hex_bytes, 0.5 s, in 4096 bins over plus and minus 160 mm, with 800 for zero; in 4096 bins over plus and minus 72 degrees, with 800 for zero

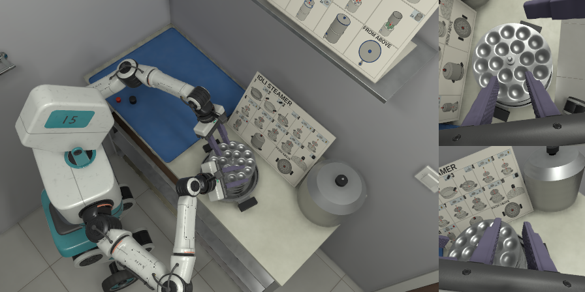R 162 1295 570, 73 54 43, 28 34 -90, 38. L 93 1313 687, 36 91 -22, -53 1 -85, 47. Base. Camera 2394, 5 88 46, 100 -6 0

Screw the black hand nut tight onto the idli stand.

800800800800800800B4E7FF7FF7FB800800800A248007FF83B
